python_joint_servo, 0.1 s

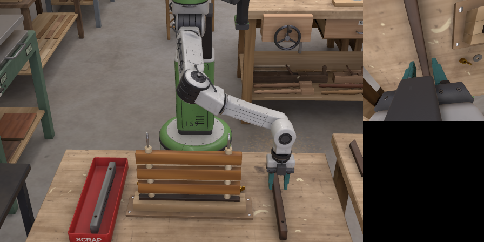R joints 2 79 -113 91 77 -68 94, 772 329 807, 0 0 -100, 0 -100 0, 43. Torso joints 452. Base. Camera 2206 86 1967, -85 -6 -53, -6 100 -2
arm.servo_j([0.033, 1.374, -1.978, 1.590, 1.349, -1.180, 1.641])
arm.gripper.move(0.043)
torso.move(0.452)
base.move(0.000, 0.000, 0.000)

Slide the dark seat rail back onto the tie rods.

arm.servo_j([-0.004, 1.333, -1.997, 1.449, 1.356, -1.130, 1.560])
